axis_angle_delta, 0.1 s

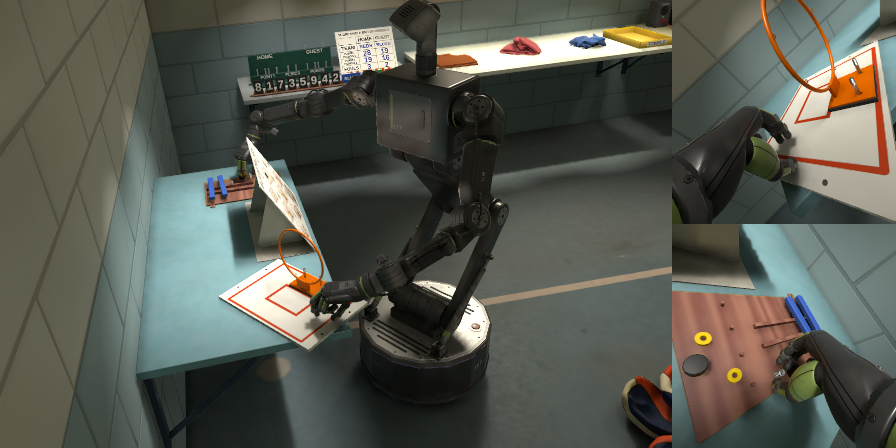R 203 -742 733, 0 1 -100, 99 11 0, 21, tips 15 29 124, 24 65 125, 6 65 125, -10 40 66, -21 39 59. L 631 136 739, 27 -31 -91, -57 71 -41, 30, tips 15 -25 124, 24 -69 125, 6 -70 125, -10 -40 66, -22 -39 59. Base. Camera 1428 1037 1724, -59 -62 -51, -70 71 -6

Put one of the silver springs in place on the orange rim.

right position: 0.0 0.0 0.0; rotation: -0.78 0.59 0.18 0.1; thumb: 0.0 0.0 0.0; index: 0.0 0.0 0.0; middle: 0.0 0.0 -0.1; ring: 0.0 0.0 0.1; little: 0.0 0.0 0.0
left position: -0.4 0.1 -0.9; rotation: 0.05 0.98 -0.20 0.5; gripper: 4.3; thumb: 0.2 1.4 0.1; index: 0.0 0.0 0.0; middle: 0.0 0.0 0.0; ring: 0.0 0.0 0.0; little: 0.0 0.0 0.0
base: 0.0 0.0 0.0
